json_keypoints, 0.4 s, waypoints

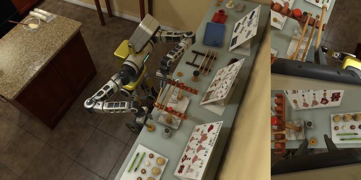R 338 -390 263, 45 8 -89, 17 -99 0, 55. L 299 -107 296, 7 -43 -90, -99 -15 0, 10. Base. Camera 633 -856 1572, -33 42 -84, 87 49 -10
{"right": {"points": [284.3, -399.5, 369.2, 331.9, -353.1, 262.6, 344.7, -426.5, 262.4]}, "left": {"points": [290.3, -55.8, 403.8, 283.6, -109.4, 295.6, 313.7, -104.8, 295.7]}, "base": [0.0, 0.0, 0.000]}

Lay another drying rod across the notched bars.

{"right": {"points": [284.0, -399.0, 369.5, 331.5, -352.5, 262.9, 344.4, -426.0, 262.7]}, "left": {"points": [294.8, -59.9, 362.1, 286.3, -112.5, 254.1, 306.7, -112.0, 254.1]}}
